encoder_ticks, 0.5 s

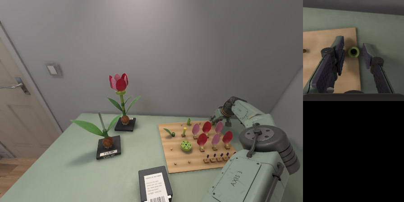R joints 44 105 -127 47 -40 51 152, 956 -268 41, 44 12 -89, 26 -97 0, 33. Torso joints 618. Base. Head 14 31. Camera 244 22 590, 83 21 -52, 24 -97 0
2547,3243,599,2580,1596,2627,3777,33,618,0,0,2048,2207,2406

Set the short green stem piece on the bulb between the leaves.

2541,3234,598,2570,1594,2623,3776,14,618,0,0,2048,2206,2406
